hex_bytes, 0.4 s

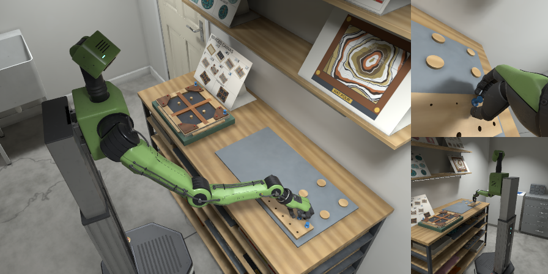R 316 1251 804, 8 99 -10, 100 -9 -5, 28, tips 16 25 124, 24 68 125, 6 68 125, -10 40 66. Base. Camera 1294, -4 70 72, 100 6 0

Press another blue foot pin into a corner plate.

7FE80E801800800800CCA7F58448008007BA8018007BB801800800800800800800
